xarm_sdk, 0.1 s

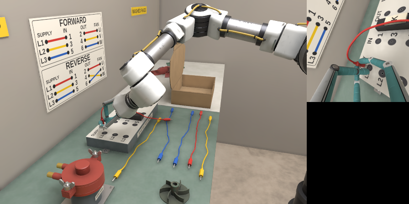R 726 -67 97, 73 -31 -60, -59 15 -79, 20, tips 0 27 181, 11 3 199, -10 3 199. Base. Camera 313 638 514, 27 -88 -40, -96 -29 0
arm.set_servo_cartesian([726.1, -66.8, 97.1, -127.3, -4.0, -109.9])
arm.set_gripper_position(95)
arm.move_thumb(0.0, 27.1, 181.0)
arm.move_index(10.5, 3.1, 199.0)
arm.move_middle(-10.2, 2.5, 198.8)
base.move(0.0, 0.0, 0.0)

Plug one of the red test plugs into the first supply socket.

arm.set_servo_cartesian([726.0, -66.9, 96.4, -127.4, -3.9, -109.9])
arm.set_gripper_position(23)
arm.move_thumb(0.0, 26.9, 181.7)
arm.move_index(-1.5, 0.6, 195.1)
arm.move_middle(1.7, 0.8, 195.0)
base.move(0.1, 0.1, 0.0)
